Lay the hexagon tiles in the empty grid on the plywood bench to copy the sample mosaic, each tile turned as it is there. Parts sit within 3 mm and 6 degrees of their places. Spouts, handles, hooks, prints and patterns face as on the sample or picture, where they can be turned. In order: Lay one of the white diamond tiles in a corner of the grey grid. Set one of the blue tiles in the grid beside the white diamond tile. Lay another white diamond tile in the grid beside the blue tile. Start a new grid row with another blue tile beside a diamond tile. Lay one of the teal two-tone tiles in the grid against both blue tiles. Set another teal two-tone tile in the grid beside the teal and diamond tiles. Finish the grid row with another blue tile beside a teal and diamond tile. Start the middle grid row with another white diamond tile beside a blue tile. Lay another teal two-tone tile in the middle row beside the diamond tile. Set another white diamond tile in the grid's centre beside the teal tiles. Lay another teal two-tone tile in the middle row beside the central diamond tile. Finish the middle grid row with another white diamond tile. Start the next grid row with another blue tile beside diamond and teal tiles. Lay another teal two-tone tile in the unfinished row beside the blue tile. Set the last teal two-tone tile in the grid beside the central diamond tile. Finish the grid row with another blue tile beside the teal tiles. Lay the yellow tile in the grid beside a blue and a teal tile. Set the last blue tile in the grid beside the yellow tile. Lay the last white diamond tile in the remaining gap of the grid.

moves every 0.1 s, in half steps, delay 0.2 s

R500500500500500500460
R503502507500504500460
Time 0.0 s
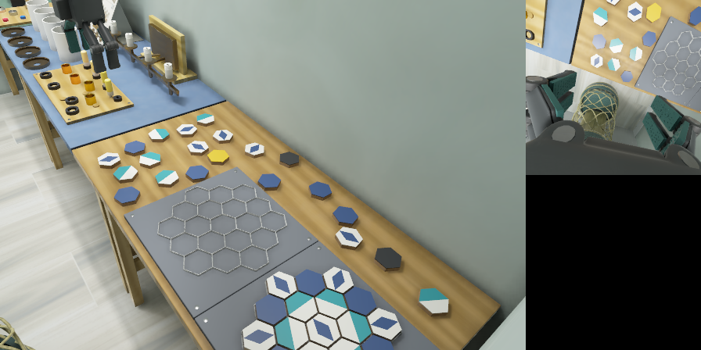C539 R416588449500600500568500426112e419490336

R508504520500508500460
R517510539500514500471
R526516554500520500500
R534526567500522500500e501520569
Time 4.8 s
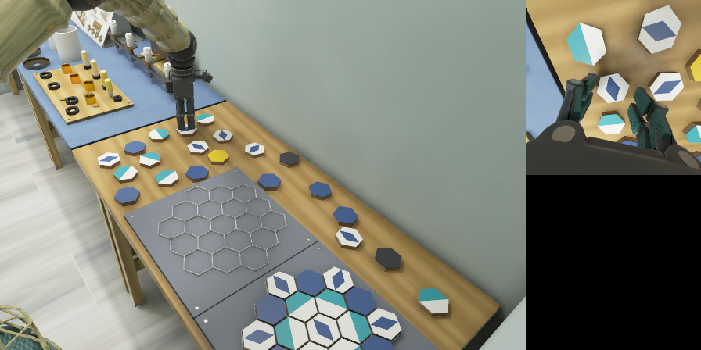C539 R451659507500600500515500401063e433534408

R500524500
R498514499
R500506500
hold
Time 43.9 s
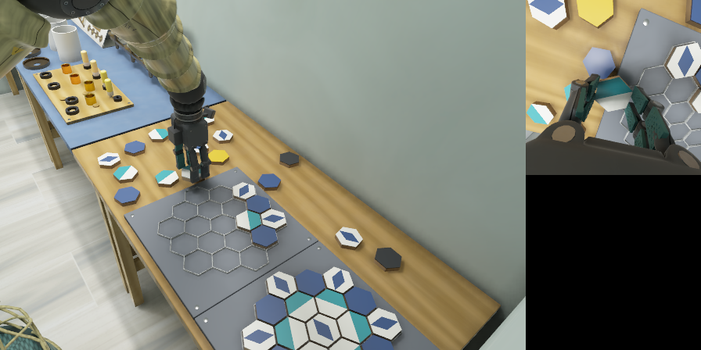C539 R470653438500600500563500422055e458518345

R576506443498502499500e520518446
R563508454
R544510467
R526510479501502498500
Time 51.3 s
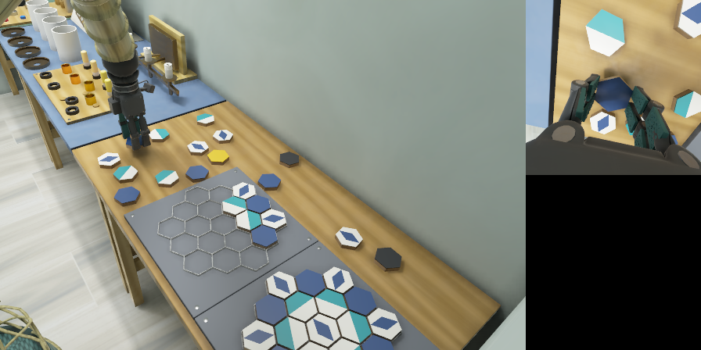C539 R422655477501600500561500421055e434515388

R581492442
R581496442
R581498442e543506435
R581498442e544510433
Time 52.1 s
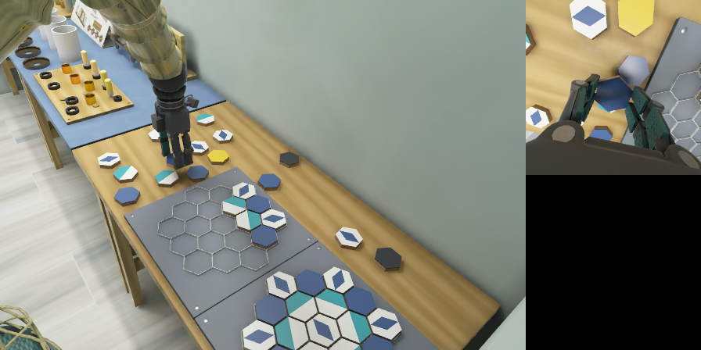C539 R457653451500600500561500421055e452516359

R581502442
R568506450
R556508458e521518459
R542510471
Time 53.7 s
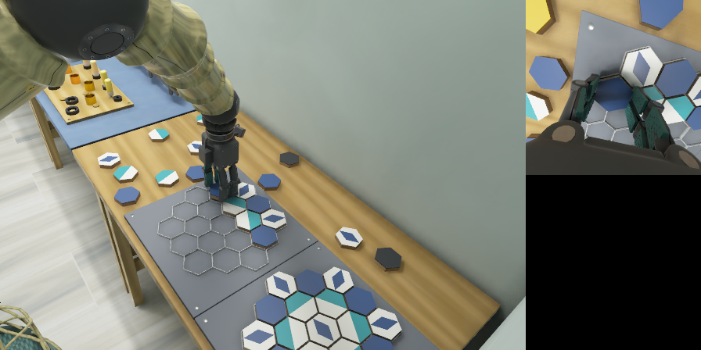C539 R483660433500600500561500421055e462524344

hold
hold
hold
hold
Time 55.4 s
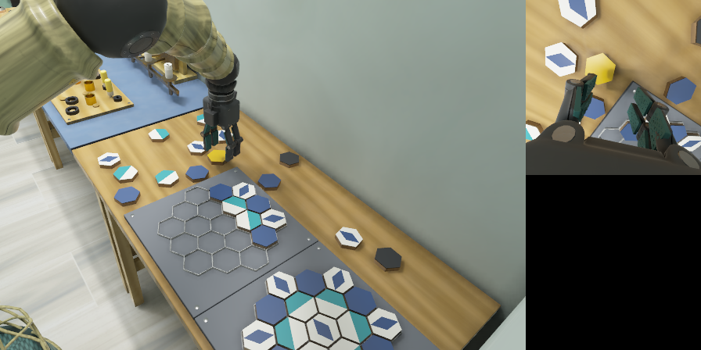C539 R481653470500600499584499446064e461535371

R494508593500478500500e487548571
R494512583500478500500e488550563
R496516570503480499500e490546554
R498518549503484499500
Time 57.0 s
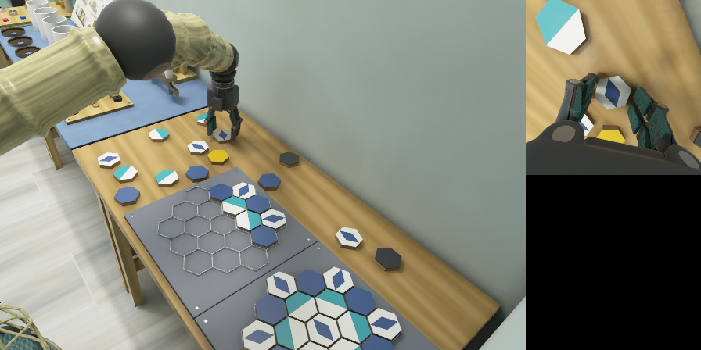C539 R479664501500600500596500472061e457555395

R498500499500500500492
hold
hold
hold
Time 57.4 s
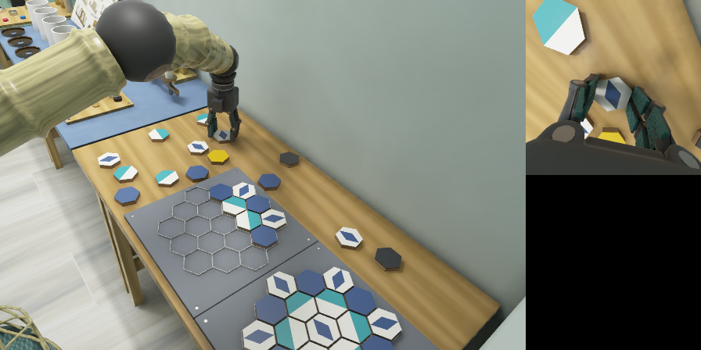C539 R479664501500600500596500472054e457555395

R499482497
R502464494
R506454477500496500500e510474468
R508460457500492500500
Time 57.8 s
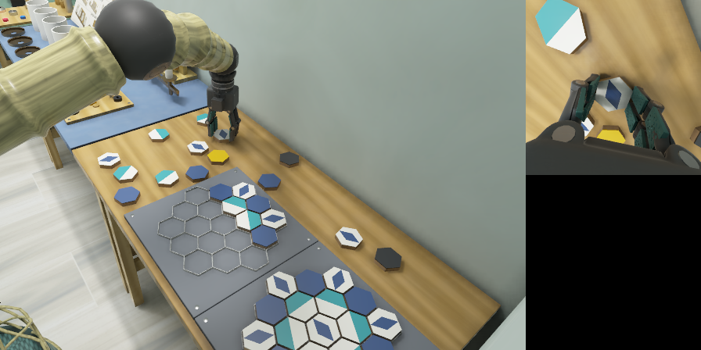C539 R480661501500600500596500471055e456552394

R514472434500490500500
R520480419500490500500
R520486407500492500500e529468416
R522492401500492500500e531474410
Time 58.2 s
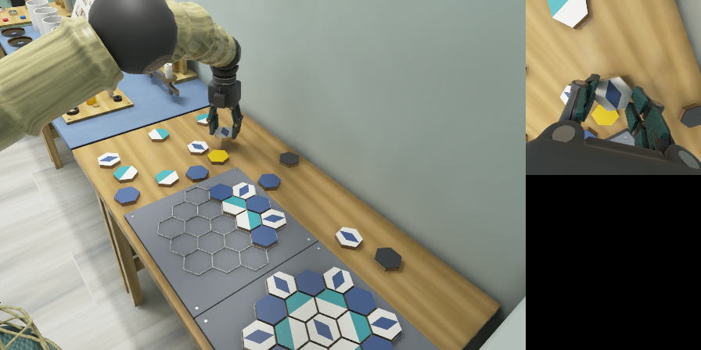C539 R482654487500600500598500478055e461544381

R524496398499490502500e528478410
R523498397497490501500e524482409
R522498398497490501500
R523500399500490500500
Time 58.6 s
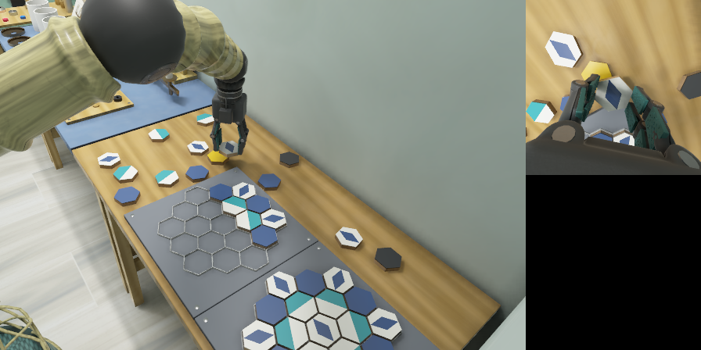C539 R487653465500600500599500485055e467539360

R524498398500490500500
R523498397497490501500e514494405
R522498398497490501500e513500404
R523500399497490501500e508500404
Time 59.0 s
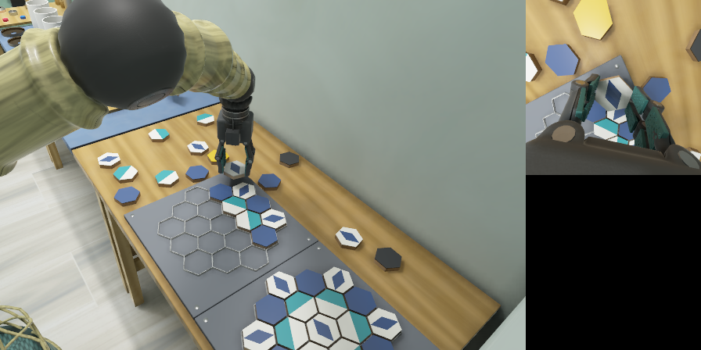C539 R492653442500600501600500493055e470536339

R523498399500490500500e504502403
R523498397500492500500e500504401
R523496397497492501500e498508401
R523498399497490501500e495512405
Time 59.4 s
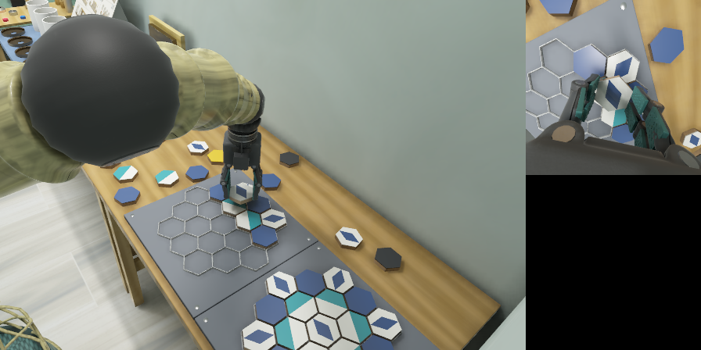C539 R497653419500600501600500500055e471537317

R523502399498490499500e492516402
R520502400498490499500e489520403
R519504409497490501500e489524414
R517508426497492501500
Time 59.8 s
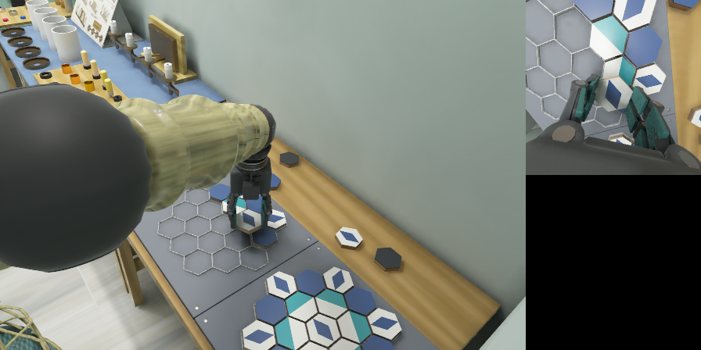C539 R502653397500600501600499508055e470541294

R512510450498494499500
R507510468498494499500
R503504485
hold
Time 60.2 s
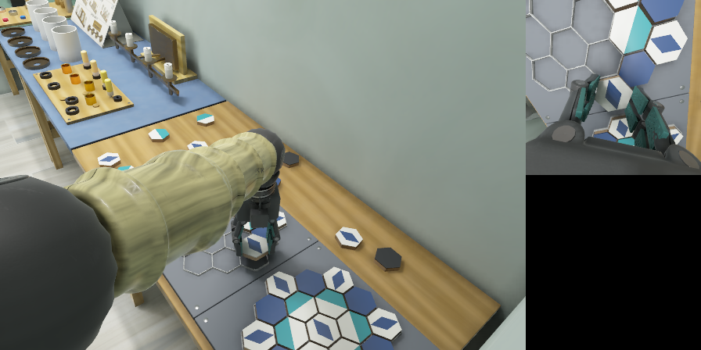C539 R505656384500600500599499514055e468545283

hold
hold
hold
hold
hold
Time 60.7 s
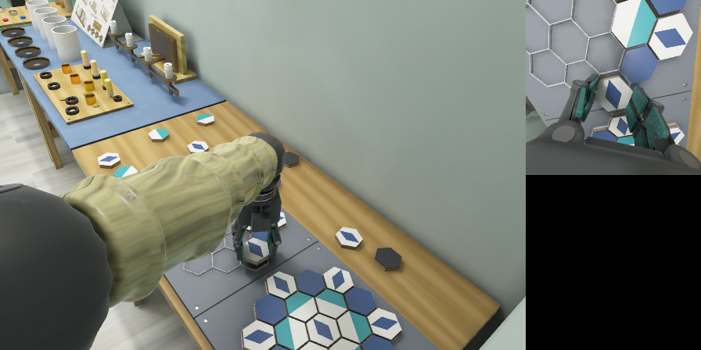C539 R505656384501600500599500514055e468545283

hold
R497506505
R495516507
R497518505
R496514502
R497508501
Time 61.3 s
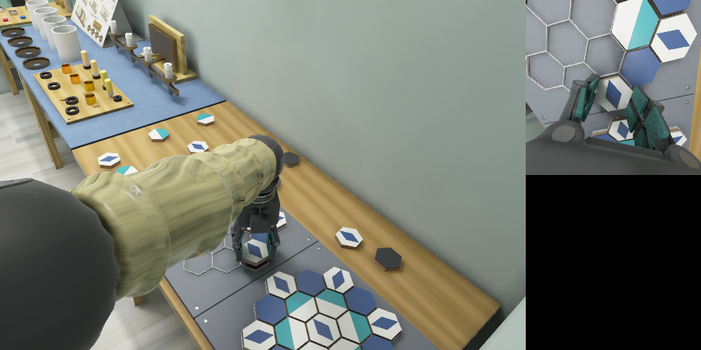C539 R505659385500600500599500514055e469545284

R500504500500500500509
hold
hold
R497498501
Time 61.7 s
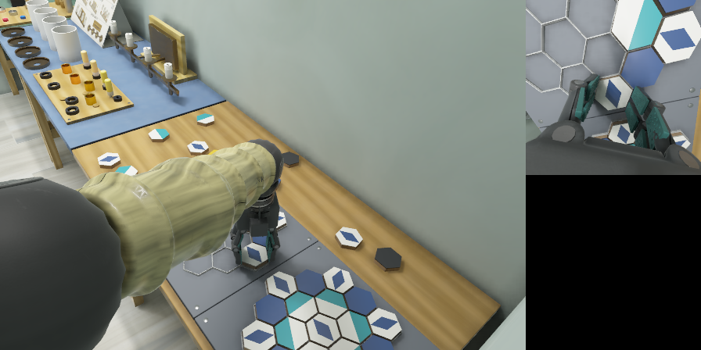C539 R505660385500600500599500514064e469545285

hold
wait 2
R499488502
R495476507e498496496
R485470521500498500500e498490506
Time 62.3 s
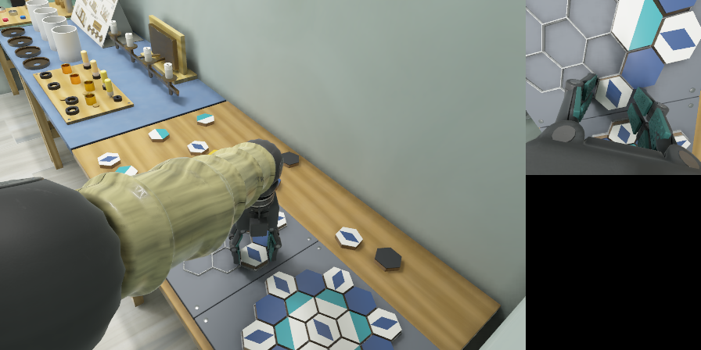C539 R504660385500600500599500514064e469545285

R474474538500494500500e500482524
R462480559500492500500e504478547
R452486574500492500500e506476565
R445492583500490500500e507474578
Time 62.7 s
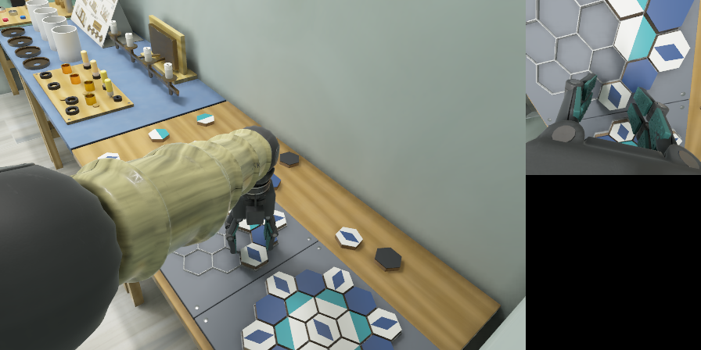C539 R500654391500600500599500517064e469542290

R440494590500490500500e507476585
R439498592500490500500e505480588
R439500592502490501500e502484589
R440500590502492501500e500488588
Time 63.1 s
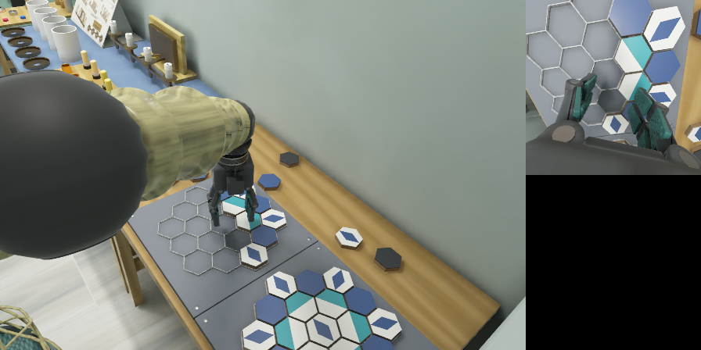C539 R488653409501600499597499524064e470536309

R440500590502492501500e497490588
R439500592502490501500e495492589
R439500592502490501500e494494590
R440500590502492501500e490496588
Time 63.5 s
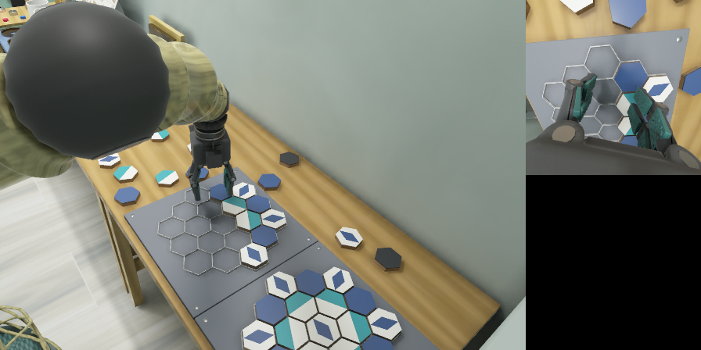C539 R475653429500600499595500531064e469533329

R440500590500492500500e487500589
R440500590501490498500e483502588
R440500590503490499500e481504587
R440500590502492501500e480506586
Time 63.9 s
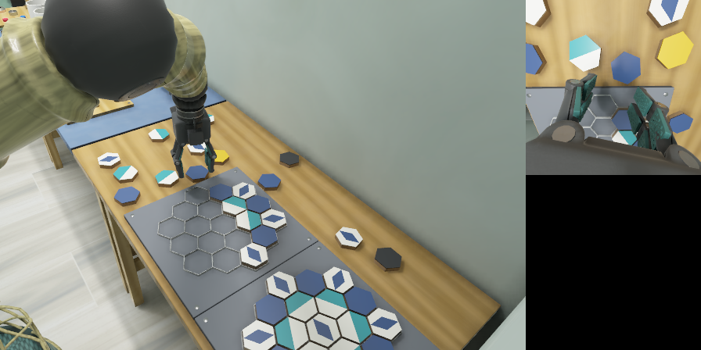C539 R462653449500600499593500537064e466533350

R440500590502492501500e477508586
R440500590502490501500e474510584
R440500590502490501500e469512583
R440502590501492498500e469518583
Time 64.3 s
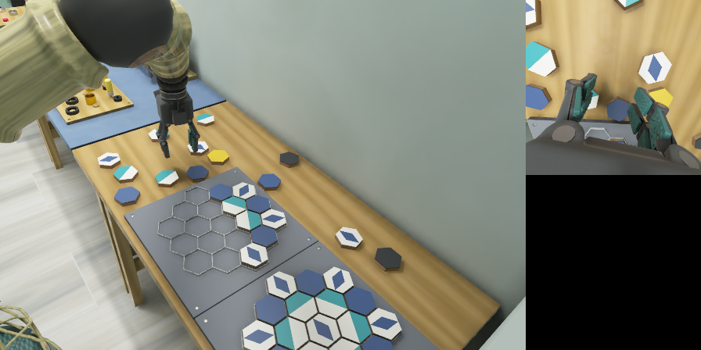C539 R449653470500600499590500544064e461534370

R443506587501492498500
R448512579502490501500
R457516565502492501500
R471518546502494501500
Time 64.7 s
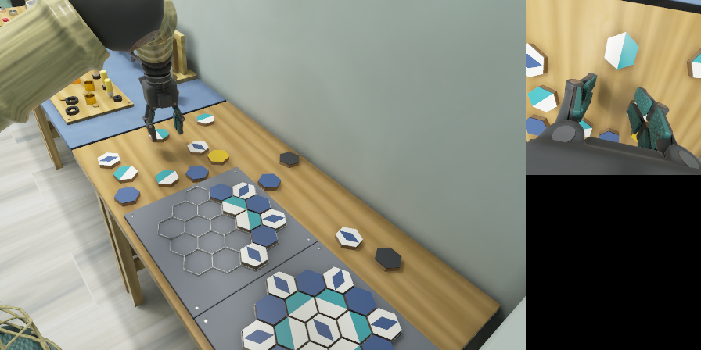C539 R436654489500600499587500550064e454539388

R482518526502494501500e492520526
R492512512e499514512
R498504503501500498500e501504503
hold
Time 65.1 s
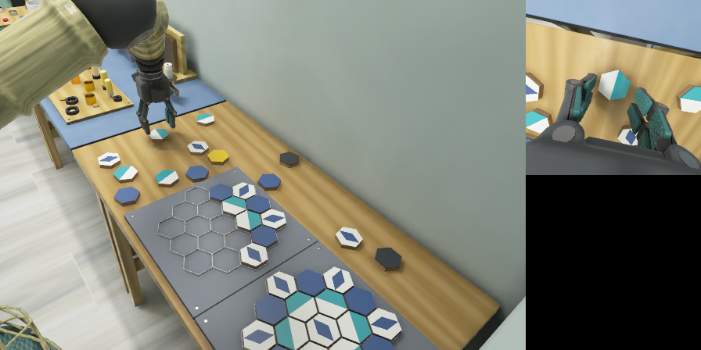C539 R431658498500600500584501554064e451543395

hold
hold
hold
hold
R501500498
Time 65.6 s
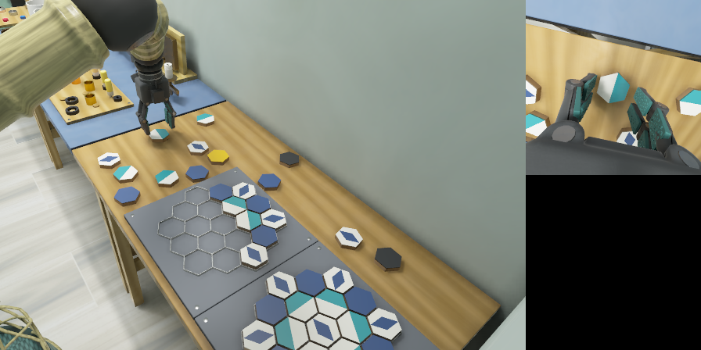C539 R430658498500600500584500554064e451543395

hold
hold
hold
R496514502500498500500
R494526501
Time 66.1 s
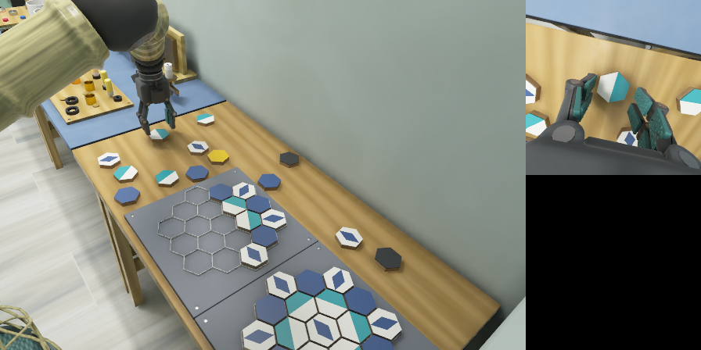C539 R431658498500600500584500554064e451543395

R497526501
R499520502500500500497
R500512500
R500506500
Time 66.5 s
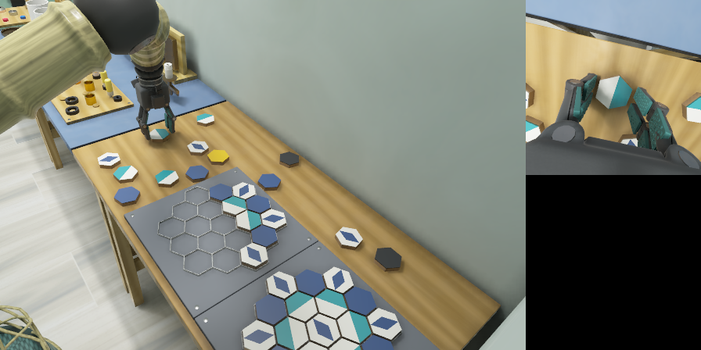C539 R430664499500600500584500555062e451545397

hold
R498500499500500500492
hold
R500500500
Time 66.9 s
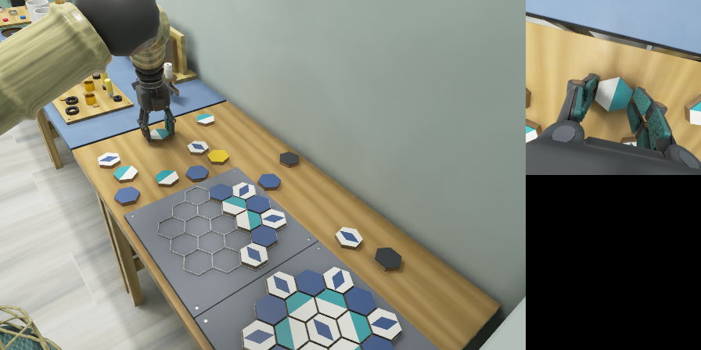C539 R430664498500600500584500555055e451546397

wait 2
R501482498
R503464495500504500500
R511456481500512500500e506472470
R523460463500522500500e513468456
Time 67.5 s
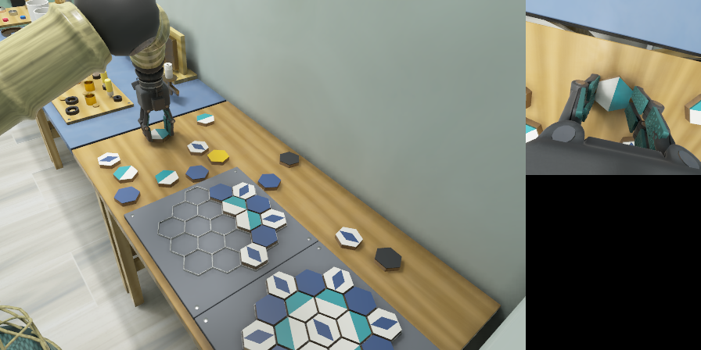C539 R430662498500600500584500554055e451543396

R537472443500530500500e517464444
R547480428500534500500e521464434
R551488419500534500500e524468427
R556492412500532500500e523470424
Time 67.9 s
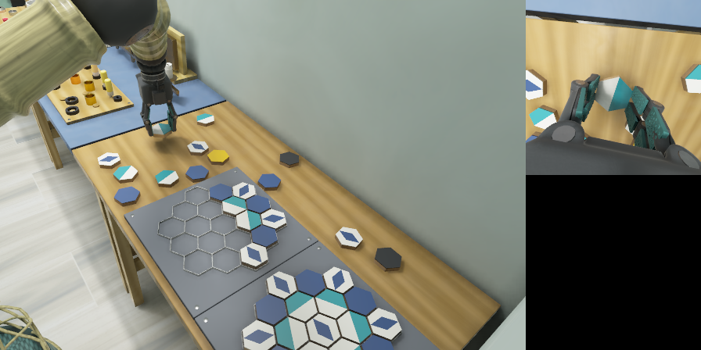C539 R437655488500600500593500538055e454536384

R557496410499532502500e522474423
R557498410499534502500e518476425
R559500412498534499500e516478424
R559498412498534499500e513480424
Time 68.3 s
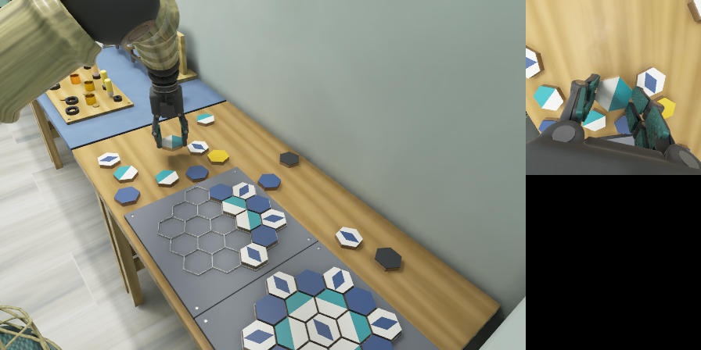C539 R449653469500600501599500513055e459529366

R557498410497534501500e512482423
R557498410500534500500e510484422
R559498412500534500500e507486422
R557498410498532499500e506488424
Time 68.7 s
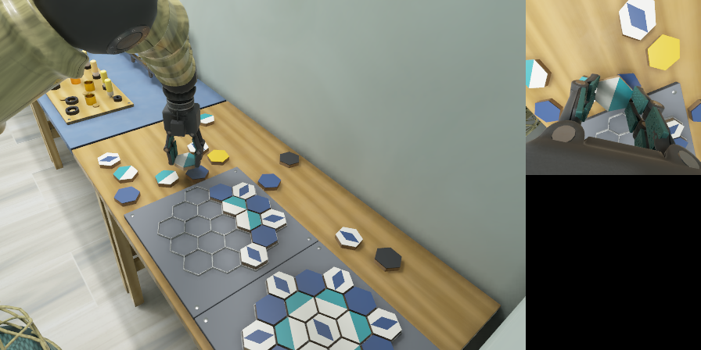C539 R462653449500600500599500486055e462525348

R557498410498532499500e505490423
R559498412498534499500e503492425
R557498410497534501500e501496425
R557498410497534501500e498496426
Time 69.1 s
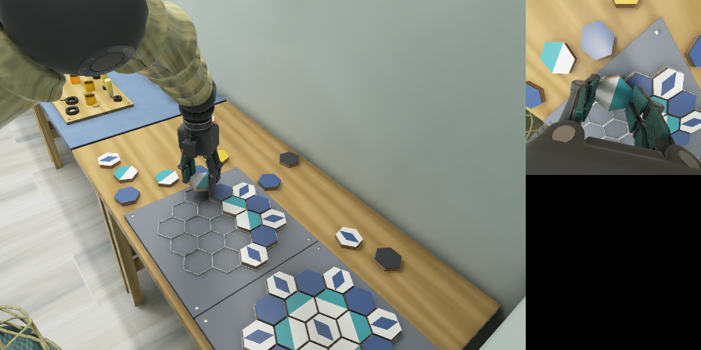C539 R474653429500600501592500461055e464524330

R559500412500534500500e497498427
R557502413500534500500e496498432
R549506422498534499500e496500446
R542508436498532499500e496500461
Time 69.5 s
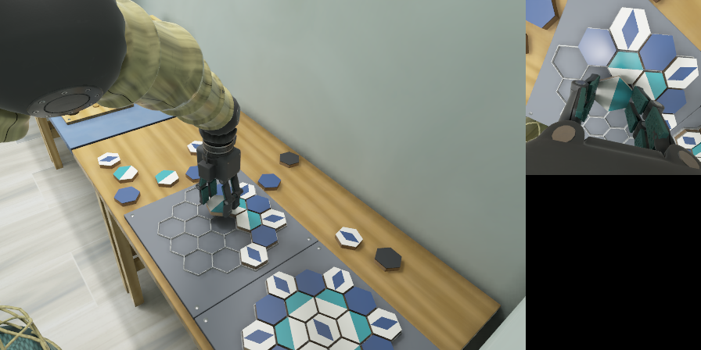C539 R487653409500600501579501439055e463523313

R530510457498526499500e497502476
R518508474498516499500
R508506488498508499500
hold
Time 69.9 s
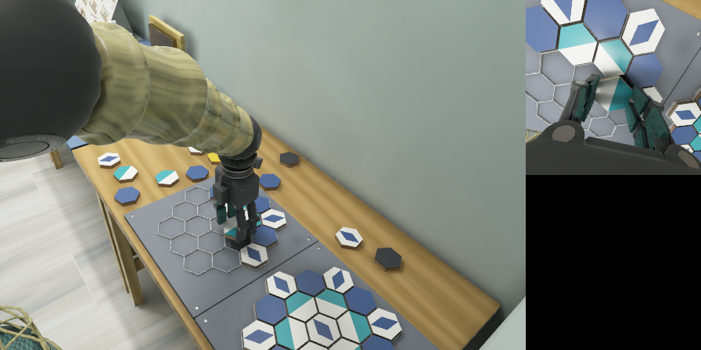C539 R495655396500600501564501423055e463524306

hold
hold
R498498499
hold
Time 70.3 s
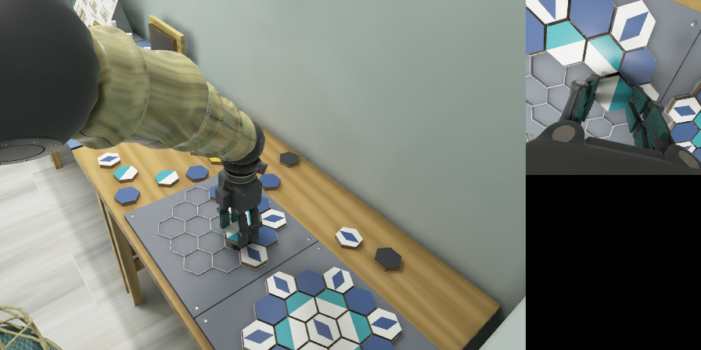C539 R496656395500600500562500421055e463524307

R499502502
R498512503
R498518503500502500500
R497516501
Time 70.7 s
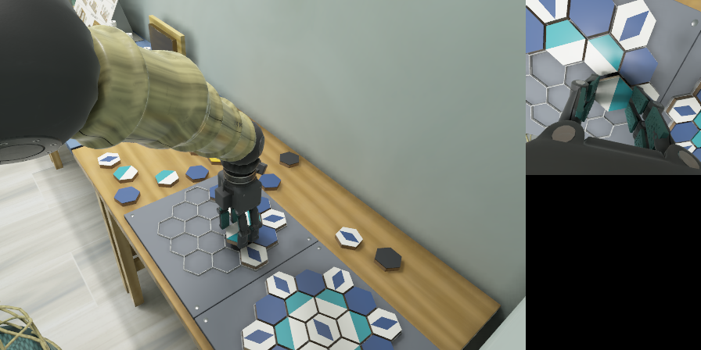C539 R496657395500600500562500422055e463524308

R499510502
R499504502
R499502502500500500509
hold
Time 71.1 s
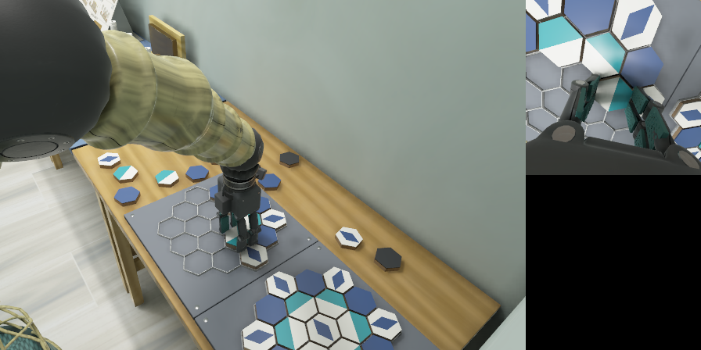C539 R496660396500600500561500421055e464525309

hold
hold
hold
hold
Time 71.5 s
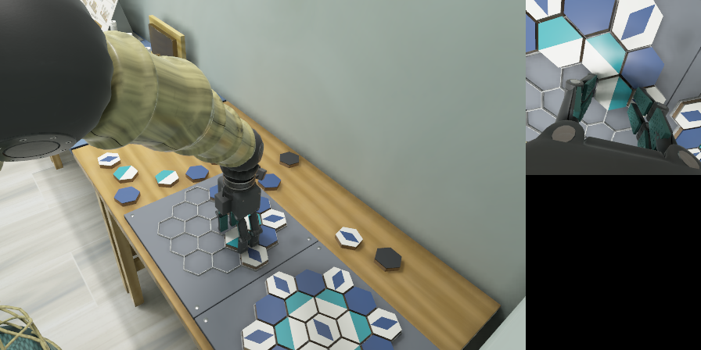C539 R496660396500600500561500421064e464525309

hold
hold
R497498501
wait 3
R502488501
R506474502
R522470503500496500500
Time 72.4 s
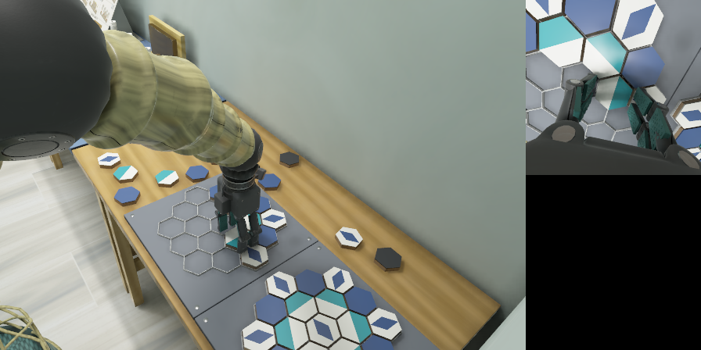C539 R496659396500600500561500421064e463525309

R543474505500494500500e507514490
R569482506500494500500e515526496
R589488508500492500500e521532505
R600492510500492500500e526538515
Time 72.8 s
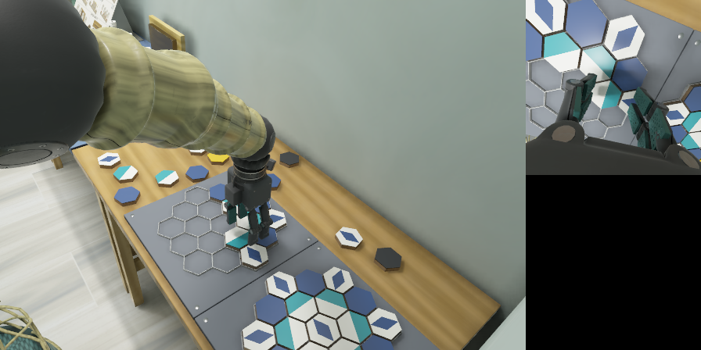C539 R505654397500600500564500423064e464527307

R605498509500492500500e527540524
R610502510500492500500e528544529
R610504510499494497500e528546534
R609506512499494497500e526548540
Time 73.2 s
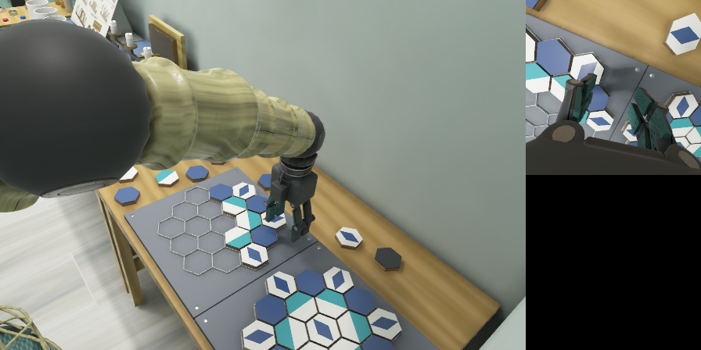C539 R529653399499600500569501428064e471536312

R606506512501492498500e527552545
R595512510501492498500e524550543
R579516506499492497500e520548541
R554518506
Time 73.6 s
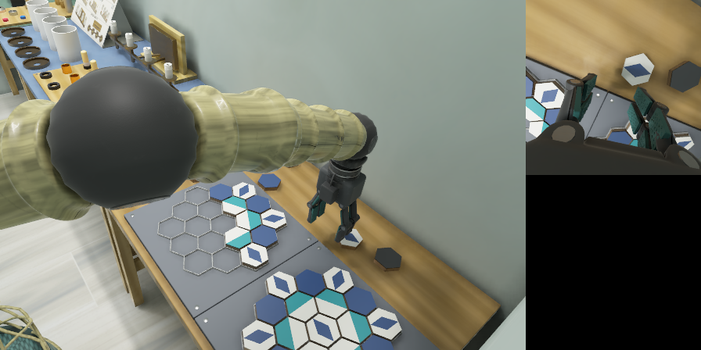C539 R552655401499600500573501431064e477548321

R534518507499496497500
R515510503
hold
hold
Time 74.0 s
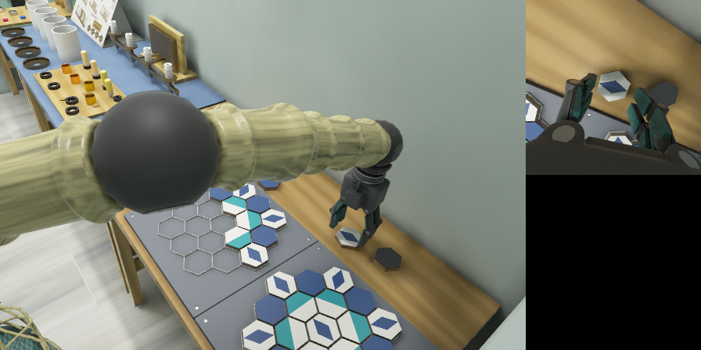C539 R561658402499600499575500434064e479554327

R499498502501500498500
hold
R499502502
R498512503
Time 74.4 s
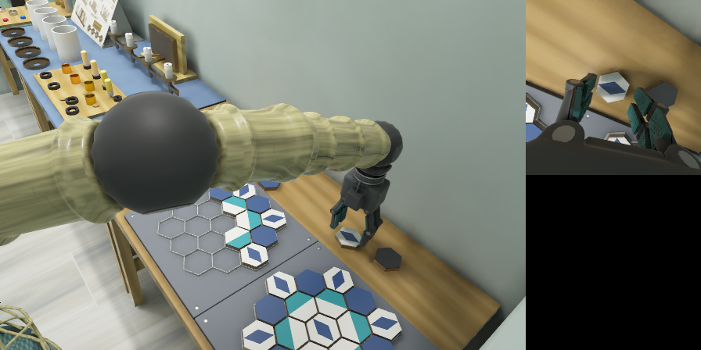C539 R561658402500600500575500434064e479554327

R498522506
R498526506
R499520504500500500497
R499510502
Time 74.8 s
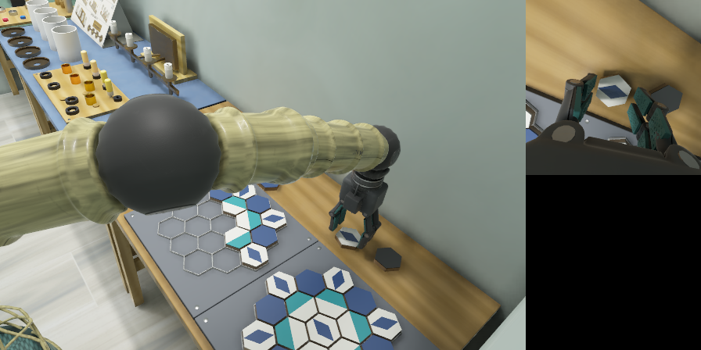C539 R561663403500600500575500434064e480556328

R500504500
hold
hold
R497500501500500500492
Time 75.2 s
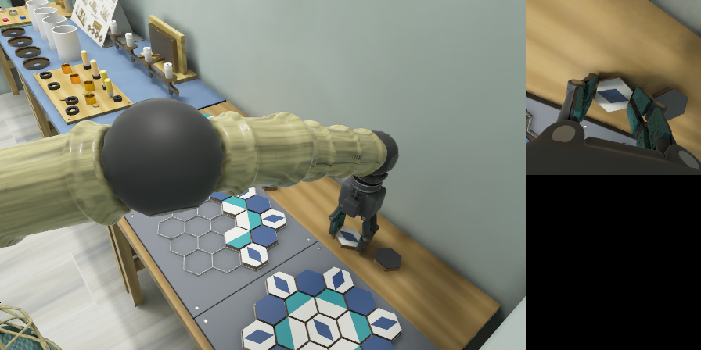C539 R561665403500600500575500434061e480557329

hold
hold
hold
R497480501
R492462502
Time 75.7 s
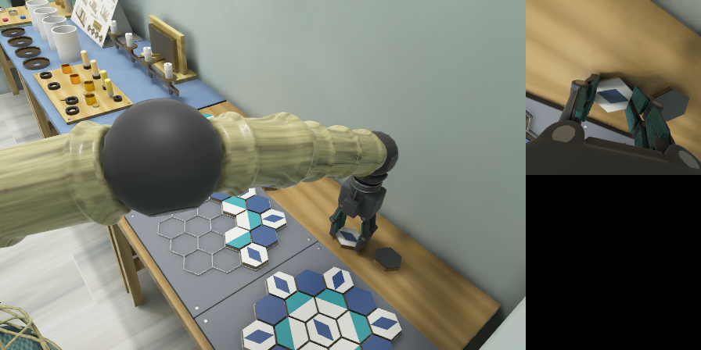C539 R561665403500600500575500434055e480557329

R474454502500502500500
R454458503500506500500e488462472
R433468505500506500500
R416480505500506500500
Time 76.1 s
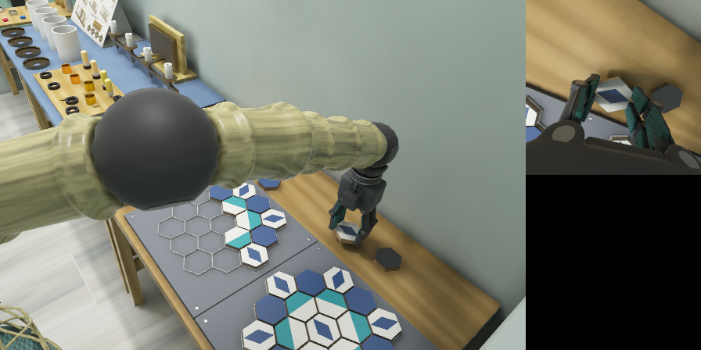C539 R557657403500600500574500433055e478550325

R402488508500506500500
R397490509499506502500e477454474
R395494508499506502500e478458480
R395498508499506502500e477458484
